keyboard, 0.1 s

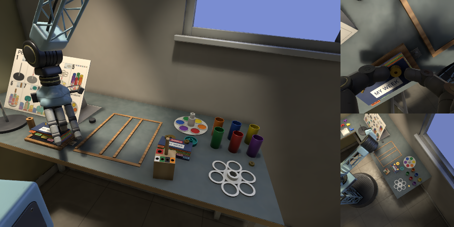R -387 414 572, 5 100 -7, 62 -9 -78, 24, tips 0 -25 158, 30 124 157, 0 22 160, -30 125 157. Camera 1268, 4 48 88, 100 -9 0

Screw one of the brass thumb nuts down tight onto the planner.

> x1 thumb 0 2 0
